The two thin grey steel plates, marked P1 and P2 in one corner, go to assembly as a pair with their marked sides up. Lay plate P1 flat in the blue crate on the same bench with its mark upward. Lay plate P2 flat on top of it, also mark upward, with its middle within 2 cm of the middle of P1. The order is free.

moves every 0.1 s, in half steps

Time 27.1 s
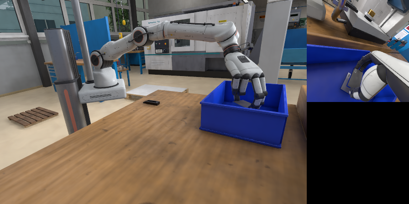C520 R586568411499600498520499402074t520519677i534614678m509615678r486560580l469559572e484500494

hold
R498496501499500498500
hold
R498502501
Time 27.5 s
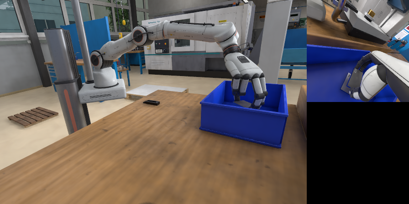C520 R586568411501600498520498402074t520519677i534614678m509615678r486560580l469559572e484499495

R496528501
R496550501
R498548501
R498532501
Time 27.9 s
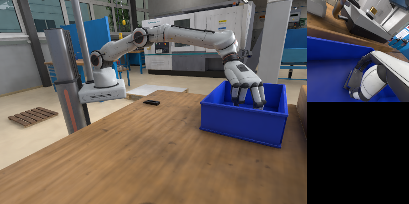C520 R586577411500600498520498402074t520519677i534614678m509615678r486560580l469559572e484501494

R497520503
R497514503
R498510501t504533494i498484498m500484497r499501499
R498506501
